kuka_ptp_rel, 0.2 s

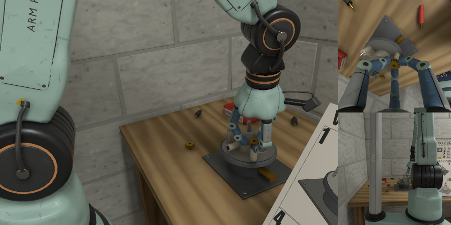R joints -4 6 122 15 41 149, 377 68 106, 5 18 -98, -91 -39 -12, 19, tips 0 -18 146, 14 10 144, -15 9 146. Torso joints 264. Base. Camera 119 -375 421, 16 89 -42, 97 -21 -9

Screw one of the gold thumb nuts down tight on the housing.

PTP_REL {A1 0.02, A2 0.00, A3 0.04, A4 -0.01, A5 -0.07, A6 12.63}
GRIP(4.1)
SET_middle({middle_x 1.6, middle_y 0.4, middle_z -0.8})
